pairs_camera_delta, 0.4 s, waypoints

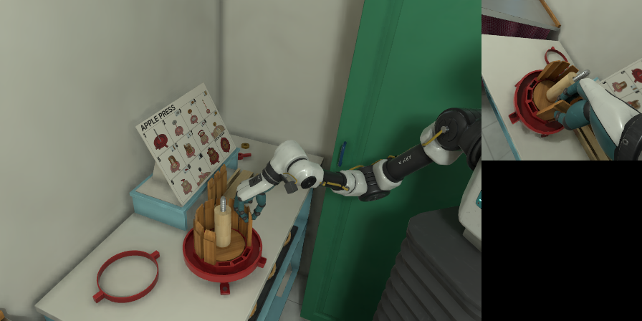R 25 163 1055, -4 83 55, -99 2 -11, 6, tips 16 34 124, 24 56 125, 7 56 125, -10 40 62, -20 37 57. Base. Camera 1727, 3 -84 -55

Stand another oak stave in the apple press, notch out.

position x=+0 y=+8 z=+5 rotation rx=+0.0 ry=+0.0 rz=+0.1 grip=-6 thumb thumb_x=+2 thumb_y=+20 thumb_z=-8 index index_x=-2 index_y=-10 index_z=-4 middle middle_x=-1 middle_y=-10 middle_z=-5 ring ring_x=+0 ring_y=+0 ring_z=+0 little little_x=+1 little_y=+0 little_z=+0 | base forward=+0 left=+0 turn_left=+0.0
